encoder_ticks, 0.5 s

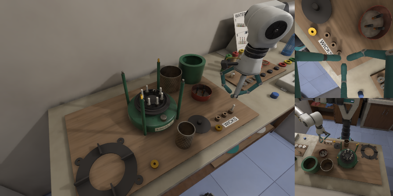R joints 111 63 -111 122 -89 81 -62, 409 -228 887, 3 -2 -100, 50 -87 3, 16, tips 0 -14 167, 12 7 167, -13 7 167. Torso joints 304. Camera 182 271 1322, 65 -32 -69, -48 -88 -5
3305,2766,785,3438,1030,2970,1343,16,0,-14,167,12,7,167,-13,7,167,304

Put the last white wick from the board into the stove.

3274,2800,772,3461,1013,2947,1308,16,0,-14,167,12,7,167,-13,7,167,305
